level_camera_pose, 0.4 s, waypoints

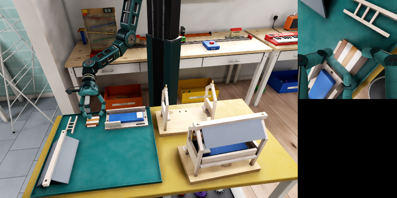R -293 581 644, 5 84 -54, -8 54 84, 67, tips 0 -42 152, 36 21 153, -36 21 153. Base. Camera 619, -2 61 79, 100 4 0
R427645411505584446492554584067t500500500i500500500m500500500 B500500500

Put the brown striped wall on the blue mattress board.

R427645411505584446492554584055t500507501i494497500m505497500
